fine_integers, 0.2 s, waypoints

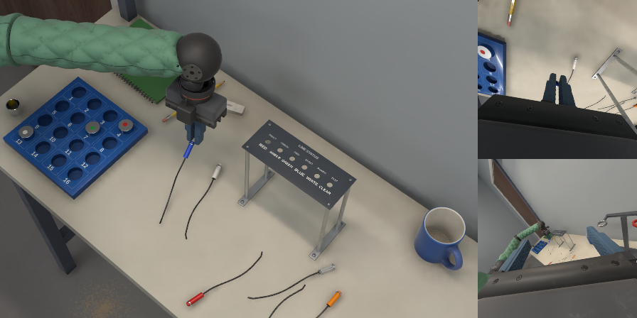R 766 -151 485, 6 100 -7, 95 -7 -29, 110. L 501 605 102, -9 -14 -99, 74 -67 2, 7. Camera 430 -175 1278, 11 51 -85, 98 -20 0
76632,-15082,48497,-14283,-10002,-10025,11000,50113,60501,10217,27848,12342,-2160,733

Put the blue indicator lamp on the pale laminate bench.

76678,-15038,48475,-14277,-10004,-10011,11000,50628,61705,6156,27490,12701,-3132,0
